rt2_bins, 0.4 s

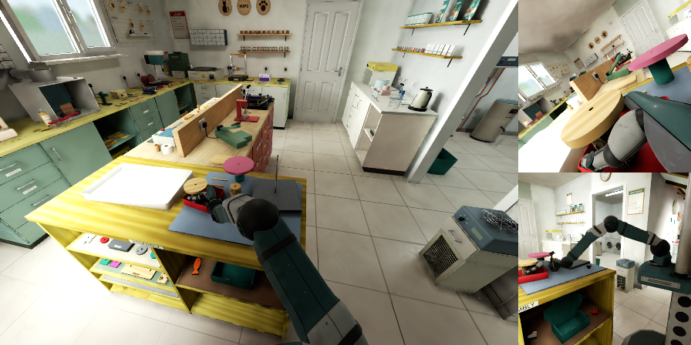R 717 481 922, 31 92 -24, 95 -32 0, 75, tips 15 2 124, 21 92 125, 4 92 125. Base. Head 0 36. Camera 28 173 1537, 81 0 -59, -1 -100 0

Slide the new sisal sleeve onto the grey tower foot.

0 116 93 129 127 128 120 44 128 128 128 128 128 128 128 128 128 128 128 128 128 128
